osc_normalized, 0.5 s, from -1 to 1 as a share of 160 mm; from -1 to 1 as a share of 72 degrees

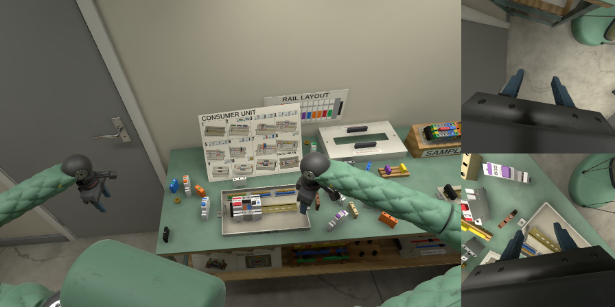R 578 -271 114, 0 0 -100, -92 38 0, 61. L 484 478 133, 0 0 -100, -98 -22 0, 56. Camera 9 -181 992, 65 19 -73, 18 -98 -10

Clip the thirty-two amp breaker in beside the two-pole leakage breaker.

[-0.044, -0.651, -0.002, -0.001, 0.001, -0.268, -0.11, 0.002, -0.007, 0.002, 0.000, 0.000, -0.001, -0.02]
